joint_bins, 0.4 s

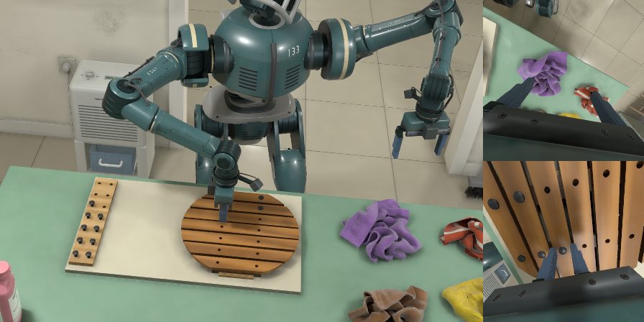R joints 101 42 -114 110 -87 72 -11, 425 -172 835, 0 0 -100, 97 -24 0, 27. L joints -30 129 32 100 122 -81 28, 438 338 1018, 0 0 -100, 0 100 0, 110. Torso joints 322. Base. Camera 1766 -457 2218, -73 18 -66, 18 98 6

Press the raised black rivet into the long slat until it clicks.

130 128 130 124 132 131 124 62 128 128 128 128 128 128 128 255 128 128 128 128
